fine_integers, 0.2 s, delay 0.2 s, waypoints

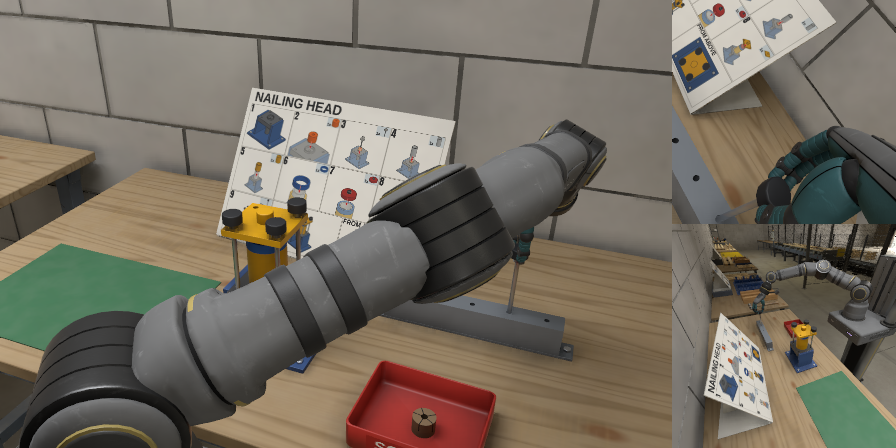R 625 -219 159, 1 0 -100, 96 27 1, 20, tips 13 22 104, 20 55 106, 5 55 105. Base. Camera -177 -264 605, 82 33 -47, 38 -92 0
62541,-21894,15929,18937,25035,82,2023,1258,2194,10422,1967,5478,10560,483,5477,10514,0,0,0

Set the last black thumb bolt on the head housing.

61125,-15537,24233,18991,25020,70,623,1433,4084,9778,1814,4381,10237,540,4714,10158,-54,-6,0
